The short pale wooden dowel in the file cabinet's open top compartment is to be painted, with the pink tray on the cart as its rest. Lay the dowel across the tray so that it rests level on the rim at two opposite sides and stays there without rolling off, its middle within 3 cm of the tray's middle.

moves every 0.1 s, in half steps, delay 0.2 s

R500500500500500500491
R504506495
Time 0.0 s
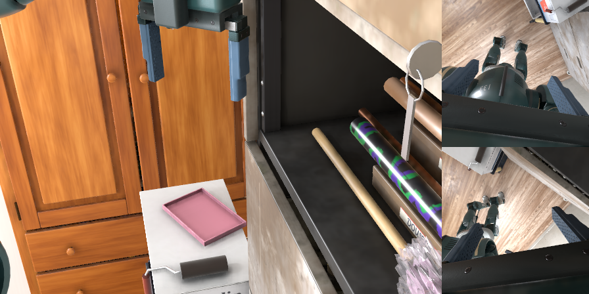C530 R489577415500600501584500446110e421553405 L397576462501600500583500445110e329553465

R509518489500500500477e501504514
R516528481499494498500e498506521
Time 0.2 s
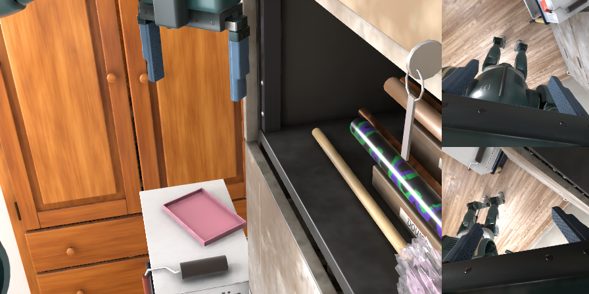C530 R489577414500600501584500446105e421553405 L397576462501600500583500445110e329553465

R522536476498486494482e497506520
R527538476499478491500e495506516
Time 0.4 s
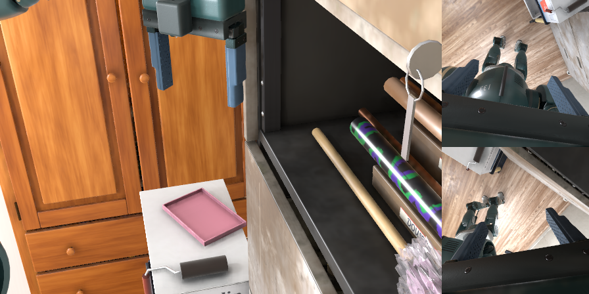C530 R490579413501600501584500446088e421553406 L397576462501600500583500445110e329553465

R528536477498472487484e495506516
R530534480498470487500e495506516
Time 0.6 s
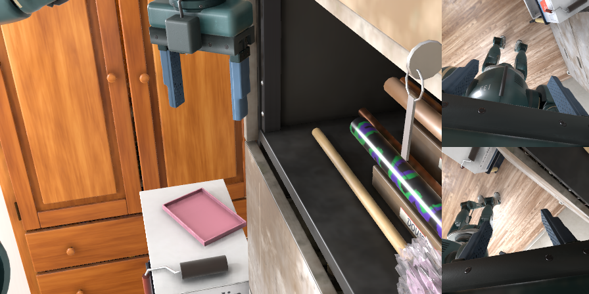C530 R493583410503600500588497452074e421554408 L397576462501600500583500445110e329553465

R531532482498468487484e501504514
R535530484495468486500e503506515
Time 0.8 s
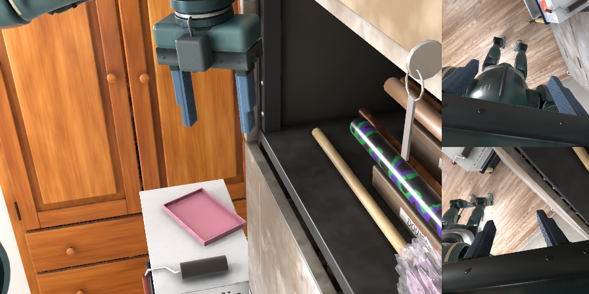C530 R496587407508600500592492462062e420554410 L397576462501600500583500445110e329553465

R538528487497470485484e508506514
R540528490498470487500e511508512
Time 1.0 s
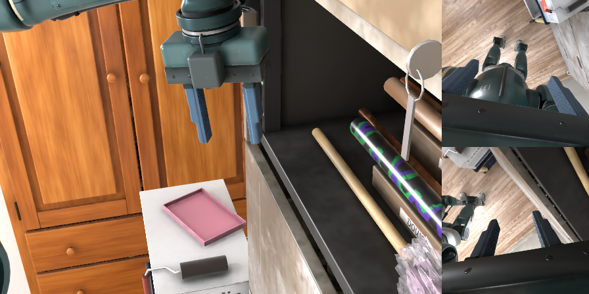C530 R500591406513599500596487474049e420555411 L397576462501600500583500445110e329553465

R540526493498470487485e515508511
R542524496498470487500e516504505
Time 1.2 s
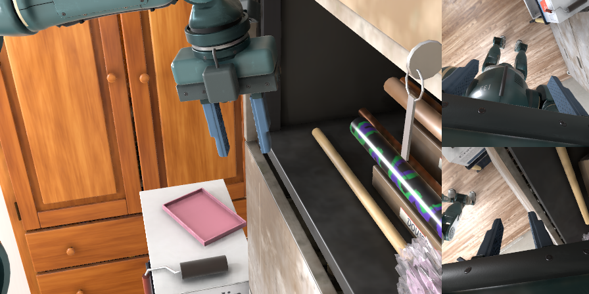C530 R504594404519598501597482485037e421556413 L397576462501600500583500445110e329553465

R544520500498468487500
R543518501496470488500
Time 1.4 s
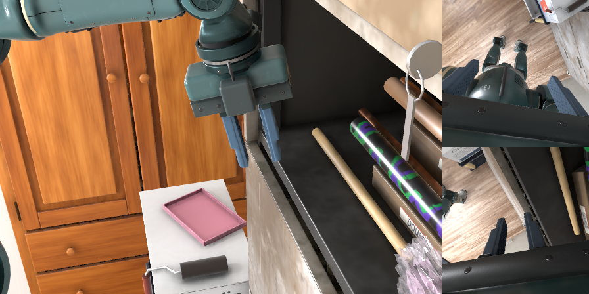C530 R508597404523597502597477497025e423557414 L397576462501600500583500445110e329553465

R538514502496476488500
R531510505499484491500e517506503
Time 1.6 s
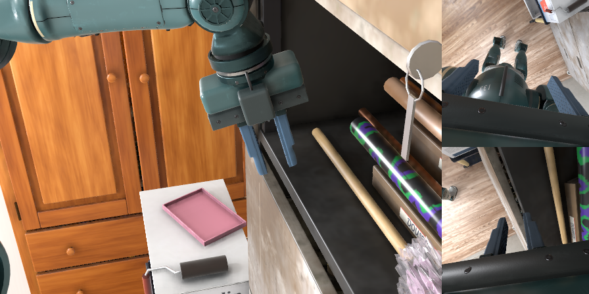C530 R513599404527596505596472509025e425556413 L397576462501600500583500445110e329553465

R525506507501492494500e520510510
R517504503e516508508
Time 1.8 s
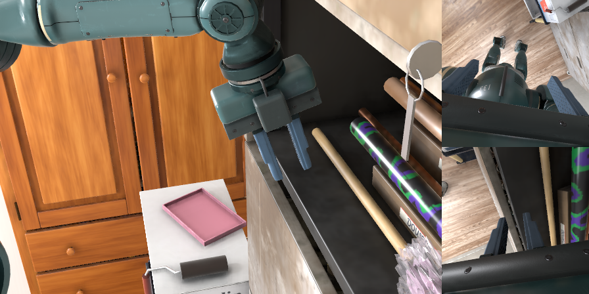C530 R517600404531595506593469517025e427556412 L397576462501600500583500445110e329553465

R507502500500500500500
hold
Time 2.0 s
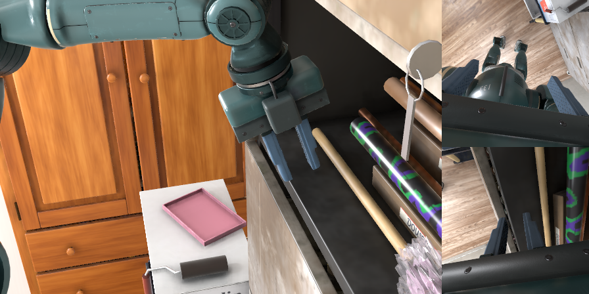C530 R520601405532594507593467519025e429558413 L397576462501600500583500445110e329553465

hold
R501502502
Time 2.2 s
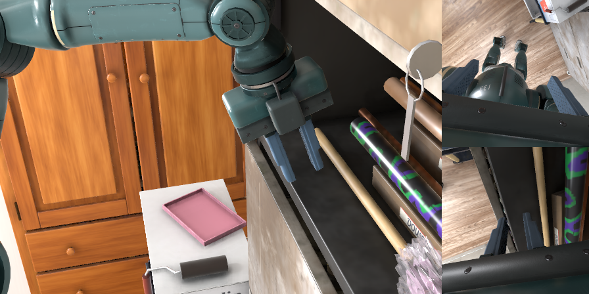C530 R520601404532595507593467519025e430558414 L397576462501600500583500445110e329553465

R512510503500500497500
R524518505500500497497
R538524507501500494500
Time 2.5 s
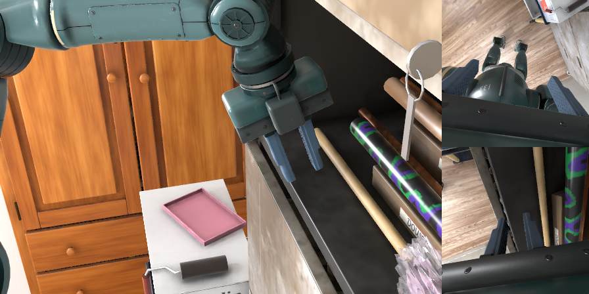C530 R520601405532595507593467519025e430558414 L397576462501600500583500445110e329553465

R547524510
R550518511502500496500
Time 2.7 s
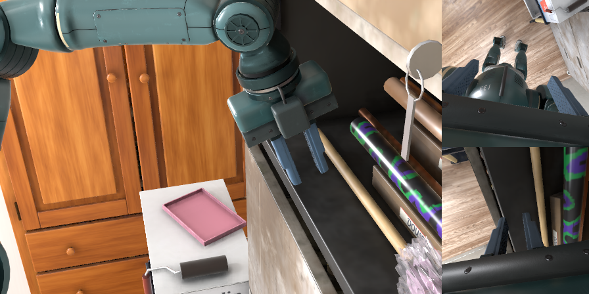C530 R523603405533594507592466519022e431559414 L397576462501600500583500445110e329553465

R546512509500500497497
R538510507498500501500
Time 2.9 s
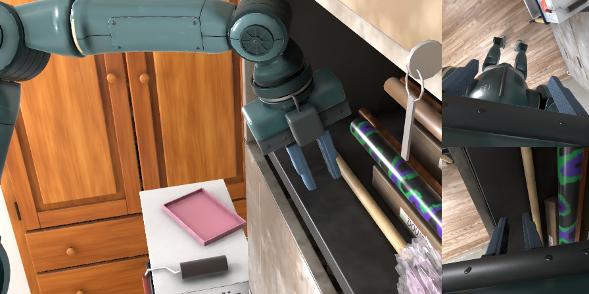C530 R528606406535593507592464519022e435560415 L397576462501600500583500445110e329553465

R529508506500500503500
R521510505499500506500
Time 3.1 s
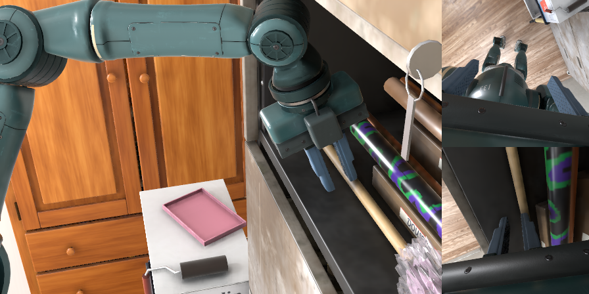C530 R533607407536593507591464519019e440562414 L397576462501600500583500445110e329553465

R512512503499500506497
R508514501
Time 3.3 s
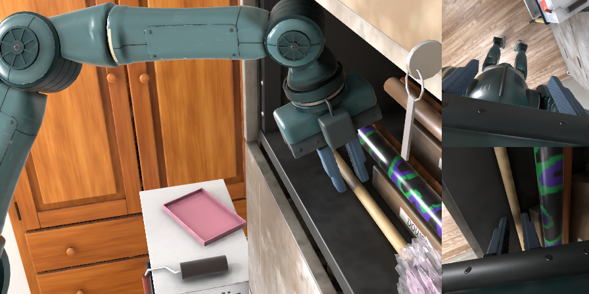C530 R537608408534594507592465519019e444564414 L397576462501600500583500445110e329553465

R506516501
hold
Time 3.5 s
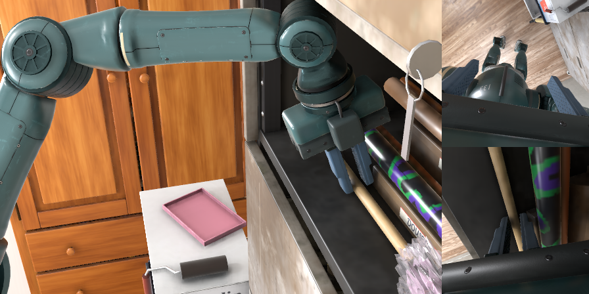C530 R538610408532594507593467519016e447565414 L397576462501600500583500445110e329553465

R506516501500500503497
hold
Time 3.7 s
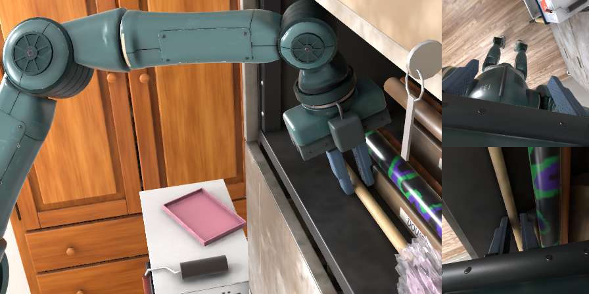C530 R538610408533594507592467519016e447565414 L397576462501600500583500445110e329553465

R507516502500500500497
hold
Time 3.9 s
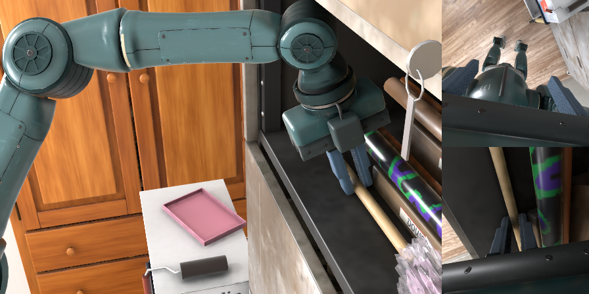C530 R538610408532595507593468519014e447566414 L396576462501600500583500445110e329553465

hold
R508516501500500500496
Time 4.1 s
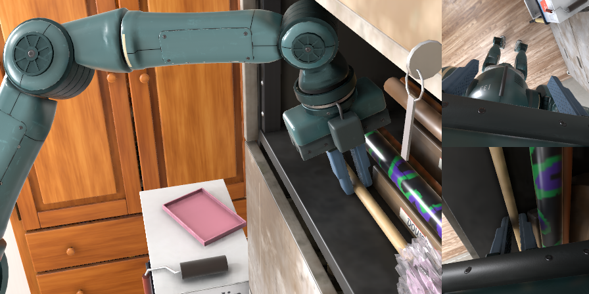C530 R538610408532595507593468519013e447566414 L396576462501600500583500445110e329553465

R508516501500500500509
hold
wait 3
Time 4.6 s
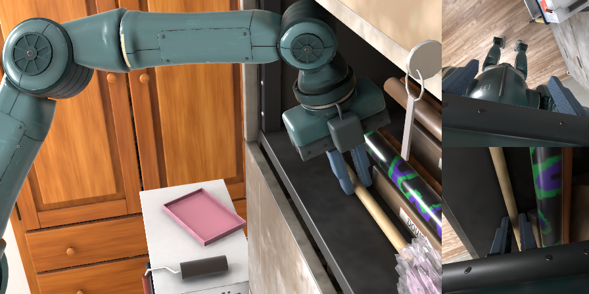C530 R538610408532595507593468519013e447566414 L396576462501600500583500445110e329553465

R497502500
R485490496
R461482491e460476500
R439476488e443470500
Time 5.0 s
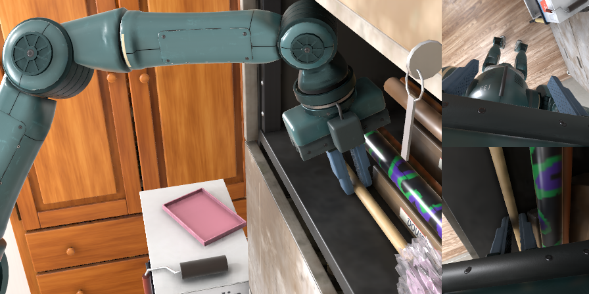C530 R538610408532595507593467519013e447565414 L397576462501600500583500445110e329553465

R417480484499500506500e434472504
R405486483498500514500e432478505
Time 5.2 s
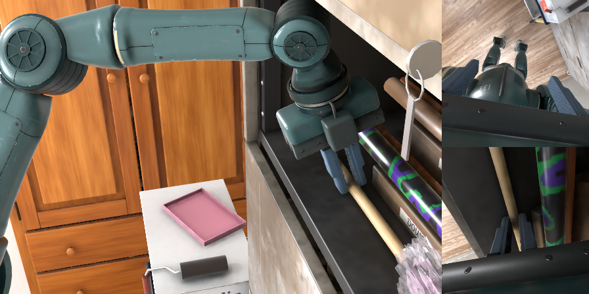C530 R534608407532595507593468519013e443563414 L398576462500600500583500445110e329553465

R408490483495500524500e454488504
R413496489492502533500e478496504
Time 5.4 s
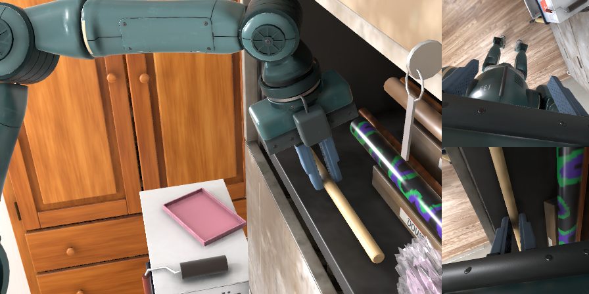C530 R525606406531595507593468519013e435560414 L397576462501600500583500445110e329553465

R419508505491502539500
R427518522492504540500
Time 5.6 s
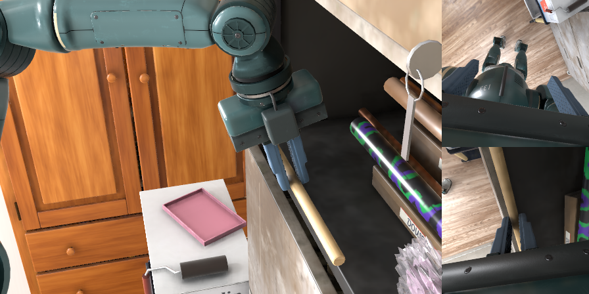C530 R515605404523597505595476520013e429558415 L397576462500600500583500445110e329553465

R432526532494504539500
R435530540493504538500e502514526
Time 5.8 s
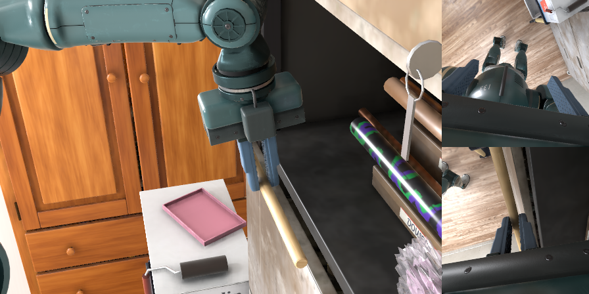C530 R506605404510600502598490519013e427558416 L397576462500600500583500445110e329553465

R434536548493504535500e494514529
R431540555495506531500e483516535
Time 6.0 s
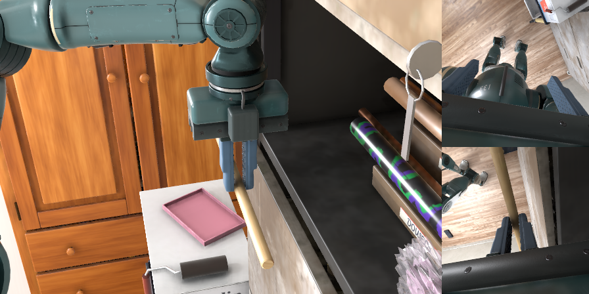C530 R498608407495600499598505518013e427560419 L397576462500600500583500445110e329553465

R430544564499506518500e462518540
R432548570500506507500e444518541
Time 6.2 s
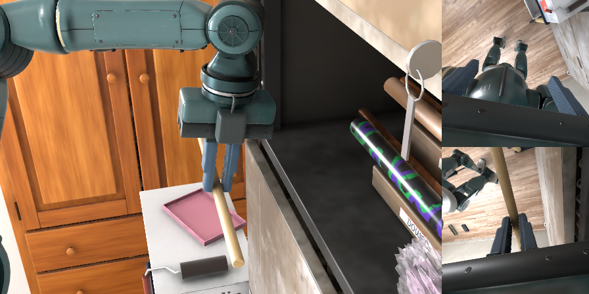C530 R491612413482598497597518516013e427561422 L397576462500600500583500445110e329553465

R441548575500506500500e445512526
R451548583500506500500e454510519
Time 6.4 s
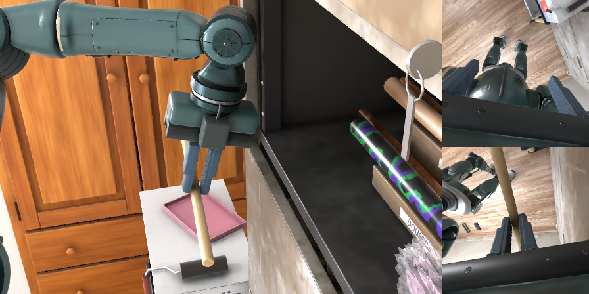C530 R483617419474597496596526514013e423563427 L397576462500600500583500445110e329553465

R465548590500508500500e471506511
R475548595501510502500e491502504
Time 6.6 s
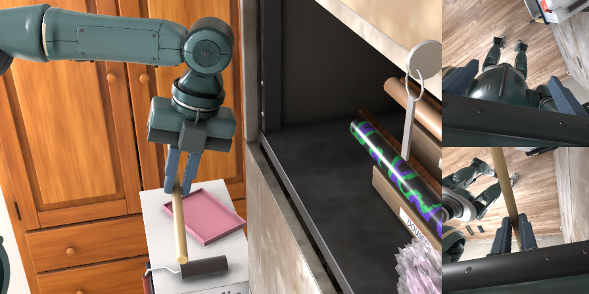C530 R476623428474596497596526511013e416565430 L397576462501600500583500445110e329553465

R485544598502520503500e508510511
R495544598502530506500e525514514
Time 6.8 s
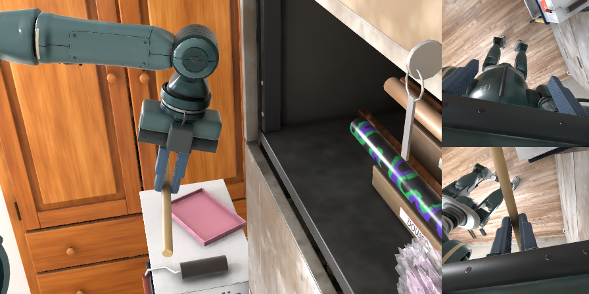C530 R472628438474596497596527508013e413566432 L397576462500600500583500445110e329553465

R504542596503534508500e536520518
R511540596503536508500
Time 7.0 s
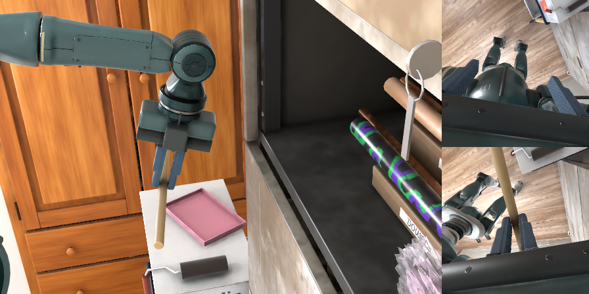C530 R470633448472596499596528502013e413567433 L397576462500600500583500445110e329553465

R515542595503538508500
R516548593503538508500
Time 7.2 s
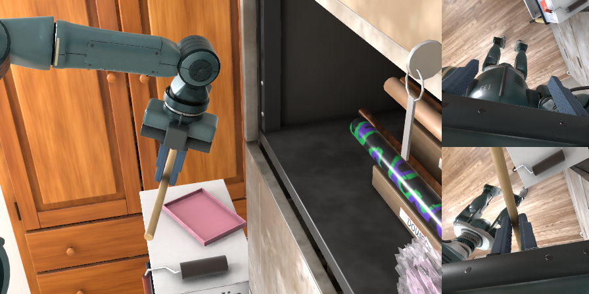C530 R470638459469595503595531490013e417569435 L397576462501600500583500445110e329553465

R516554590505538506500
R518558586505538506500
